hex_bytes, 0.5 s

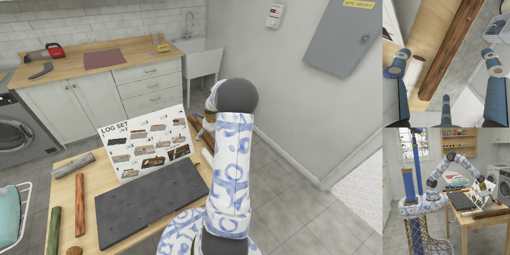R 108 656 640, 8 95 29, 88 -20 42, 142, tips 0 -82 147, 71 41 147, -71 41 147. Base. Head -28 44. Camera 776, 0 69 72, 100 0 0

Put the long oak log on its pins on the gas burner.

7E67BD8F28057BD7F8000800800800800800800800800800800800800800800
